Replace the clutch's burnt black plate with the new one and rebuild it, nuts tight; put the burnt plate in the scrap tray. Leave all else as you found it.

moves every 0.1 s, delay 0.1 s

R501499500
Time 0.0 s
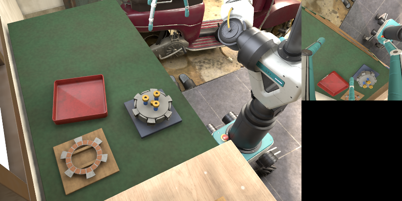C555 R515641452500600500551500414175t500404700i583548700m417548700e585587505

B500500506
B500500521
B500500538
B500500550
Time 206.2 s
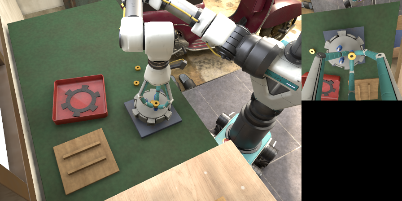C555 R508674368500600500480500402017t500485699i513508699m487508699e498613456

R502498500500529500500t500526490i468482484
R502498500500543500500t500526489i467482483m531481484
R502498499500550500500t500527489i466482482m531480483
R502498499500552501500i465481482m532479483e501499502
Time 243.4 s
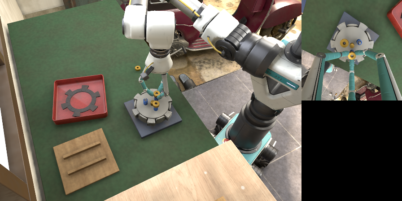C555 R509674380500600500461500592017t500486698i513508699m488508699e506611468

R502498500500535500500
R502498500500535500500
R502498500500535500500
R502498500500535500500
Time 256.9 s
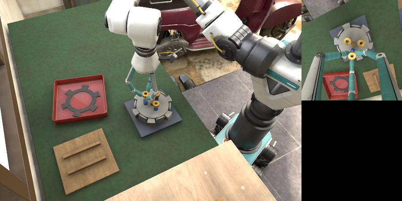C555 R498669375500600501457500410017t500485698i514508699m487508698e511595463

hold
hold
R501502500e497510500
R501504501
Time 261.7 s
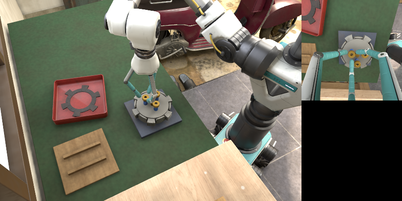C555 R498670375500600500600500508030t500479699i518511699m481510699e514594463

R501499500500425501500
R501499500500425500500
R502498500500425500500e487522501
R502499500500424500500
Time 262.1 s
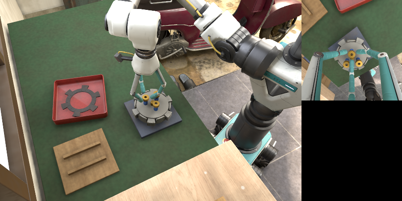C555 R498670375500600500546500589032t500477700i519511700m481511700e508602463

R502499500500424500500
R501499500500424500500
R501498500500425500500
R501498500500425500500
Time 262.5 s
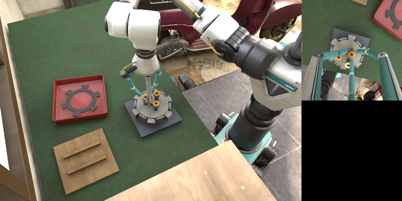C555 R498670375500600500459500591032t500477700i519511700m481511700e505606463

R501498500500425500500
R502499500500424500500t500502500i499499500m501499500
R502500500500424500500t500505498i494496498m506496498e493515500
R502501500500424500500t500501500i499499500m501499500
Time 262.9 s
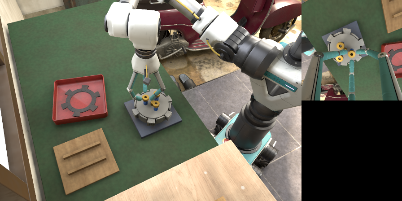C555 R498670375500600500403500525028t500479699i518510699m482510699e504609463

R501503500500425500500
R501505500500425500500
R501505500500424500500
R501505500500427500500
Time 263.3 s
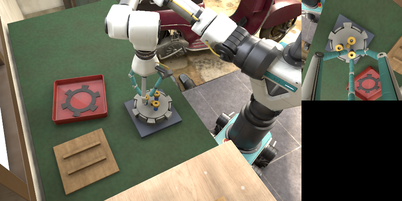C555 R498672375500600500420500440029t500479700i518510700m482510699e502613463

R502502500500446500500
R502501500500470500500t500503500i498499500m502499500
R502499499500488500500t500505500i495497500m504498500
R502499499500496500500t500505500m504498500
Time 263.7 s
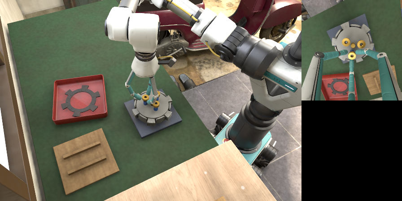C555 R498673375500600500457500410024t500481700i516509700m484509699e502614463

Rt500505500i495497500m504498500
R501498500t500501500i498499500m501500500
Rt500507497i490494496m509495496
Rt500514494i481489491m518489492
Rt500520492i474485488m525486489
Rm523487490
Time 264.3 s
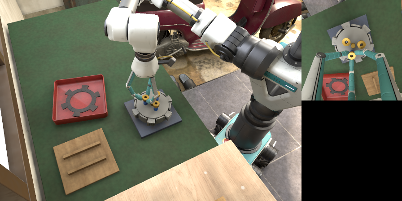C555 R498673375500600500458500409018t500485699i513508699m486507699e501614463

R501498500500511501500m523487490e498505500
R501498500500534501500t500518494
R501498500500556500500
R502498500500569500500
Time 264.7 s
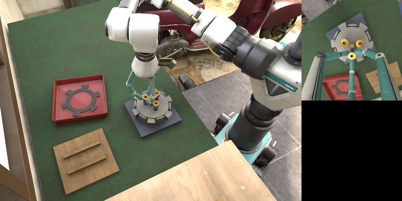C555 R498673375500600500432500427017t500485699i514507699m487508699e501614463

R502498500500573500500
R502498500500574500500
R501498500500574500500e502497502
R501498500500574500500i474488489m522485490
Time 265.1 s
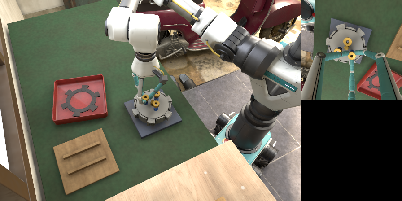C555 R498673375500600500400500505017t500485699i514507699m487508699e503612463

R501498500500574500500
R501498500500575500500
R502498500500575500500
R502498500500575500500t500516495i477488490m520488492e504494501
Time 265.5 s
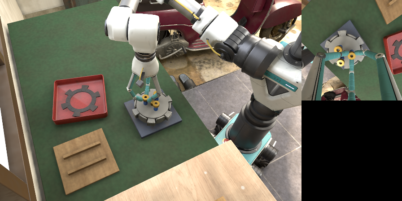C555 R498673375500600500441500581017t500485699i513508699m487507699e504609463

R502498500500574500500t500514496i480489492m518489493
R502498500500574500500t500512496i482490492m515490494
R502498500500574500500
R502499500500574500500e506491501
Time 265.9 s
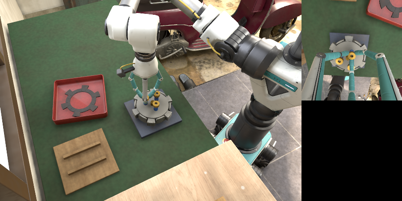C555 R498673375500600500524500597018t500485699i513507699m487508699e506605464

R502498500500575500500
R502498500500575500500
R501498500500575500500e508486499
R501498500501574500500
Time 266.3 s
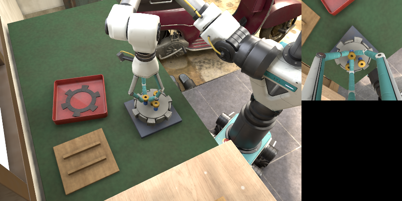C555 R498673375500600500585500552018t500485699i513507699m487508699e509601464

R501498500500574500500
R502498500500574500500
R502498500500574500500e514480497
R501498500500575500500
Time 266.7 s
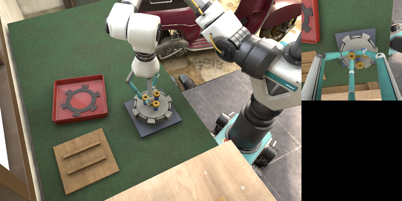C555 R498673375500600500590500457018t500485699i513507699m486507699e514592463

R501498500500575500500
R501498500500575500500e519474492
R501498500500564500500t500507498i490495497m509495497
R501499500500541500500t500501500i499499500m501499500
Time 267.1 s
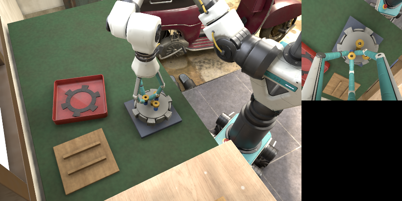C555 R498673375500600500526500404018t500485699i513507699m486508699e521583460

R502497500500509500500t500499500i501500500m499500500
R502495500500472500500t500498500i501501500m498500500
R501493500500445500500t500500499i499500499m500499499
R501491500500430500500i500500499e477531509
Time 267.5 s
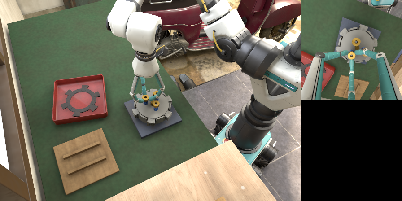C555 R498672375500600500540500409023t500482699i515508700m484508699e520584461

R501492500500426500500t500496500i503502500m497502500e477532508
R501494500500425500500i504502500e478531506
R501497500500425501500i504503500
R502498500500424501500m498502500
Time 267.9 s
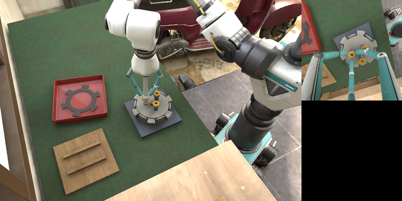C555 R498670375500600500596500473030t500478699i519510699m482510699e513594463

R502499500500424501500i501501500
R502499500500424500500
R502499500500425500500
R501498500500425500500
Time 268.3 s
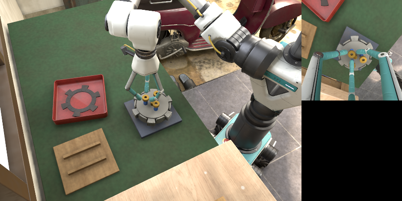C555 R498671375500600500581500559032t500478699i519511699m480511699e509601464

R501498500500425500500e489519500
R501499500500424500500
R501499500500424500500
R501499500500424500500
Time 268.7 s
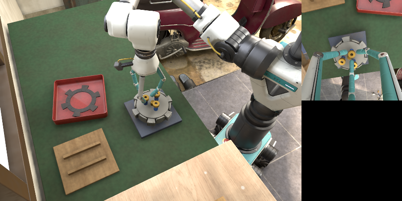C555 R498671375500600500504500600032t500478699i519511699m480511699e506606463

R502498500500425500500
R502499500500425500500
R502499500499425500500e493515500
R501498500499424500500
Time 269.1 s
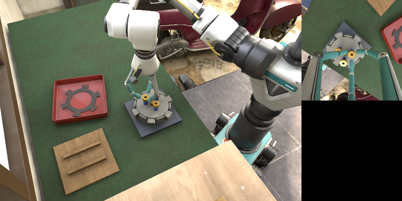C555 R498670375500600500425500566032t500478699i519511699m480511699e504609463

R501499500500424500500i499499500m501499500
R501500500500424500500t500506499i491495498m509495498
R502502500500425500500t500500501i499499500m501499500e495512500
R502504500500425500500t500507498i491495497m509495497
